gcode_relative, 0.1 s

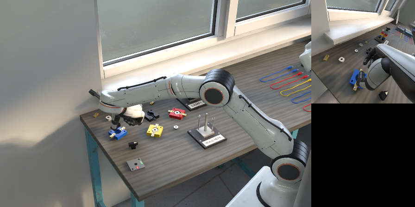R 763 115 36, 27 0 -96, 3 -100 1, 16, tips 25 40 155, 24 93 156, 9 62 105, -14 57 94, -31 56 84. Base. Camera -245 1021 1128, 54 -60 -59, -74 -67 0

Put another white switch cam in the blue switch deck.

G91 G1 X0.0 Y-0.4 Z0.1 A0.0 B0.0 C0.0 S16.1
M100 (base) -0.5 2.7 -0.6
